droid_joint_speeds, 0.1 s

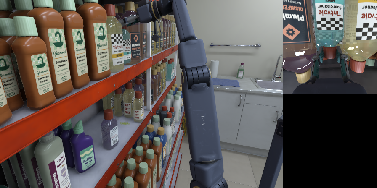R joints -12 13 -43 38 72 85 -43, 554 76 495, 70 65 -31, -68 73 0, 36. Camera -148 348 474, 84 -42 -34, -45 -89 -1

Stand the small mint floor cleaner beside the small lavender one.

[0.06, -0.18, -0.01, 0.17, -0.03, 0.12, -0.08, 0.73]
